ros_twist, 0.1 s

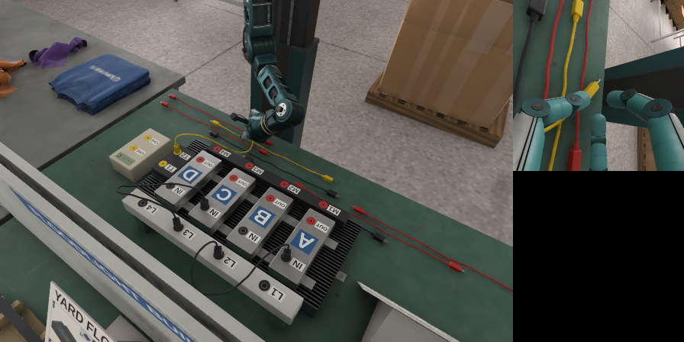R 197 75 49, -52 -60 -61, -85 34 40, 24, tips 0 -20 152, 17 10 153, -17 10 153. Base. Camera 918 548 769, -57 -36 -74, -55 83 3

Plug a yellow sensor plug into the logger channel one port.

twist: {linear: {x: -0.012, y: -0.027, z: -0.021}, angular: {x: -0.10, y: 0.04, z: 0.11}}
gripper: {position: 0.024}
thumb: {thumb_x: 0.000, thumb_y: 0.000, thumb_z: 0.000}
index: {index_x: 0.000, index_y: 0.000, index_z: 0.000}
middle: {middle_x: 0.000, middle_y: 0.000, middle_z: 0.000}
cmd_vel: {linear: {x: 0.000, y: 0.000}, angular: {z: 0.00}}
